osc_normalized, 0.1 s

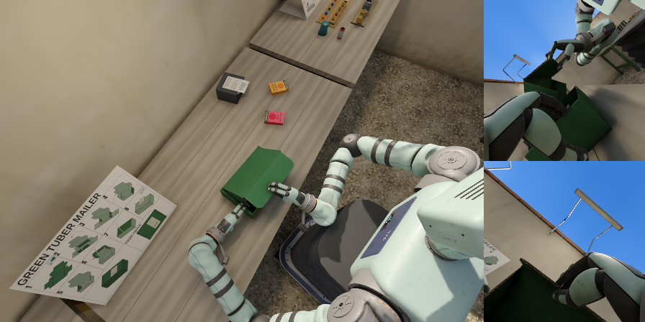R 412 94 180, 90 33 -29, 30 3 95, 6, tips 12 31 105, 17 48 106, 3 50 106. L 452 224 68, 7 -55 -83, -9 82 -56, 61, tips 13 -2 104, 18 -76 105, 4 -76 105. Base. Camera 309 301 937, 30 -26 -92, -72 -69 -4

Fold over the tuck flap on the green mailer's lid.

[0.000, 0.000, 0.000, 0.000, 0.000, 0.000, 0.45, 0.003, -0.039, -0.003, 0.000, 0.046, -0.003, 0.003, 0.043, -0.003, 0.000, 0.000, 0.000, 0.000, 0.000, 0.000, -0.16, 0.000, 0.000, 0.000, 0.000, 0.000, 0.000, 0.000, 0.000, 0.000, 0.000, 0.000, 0.000]
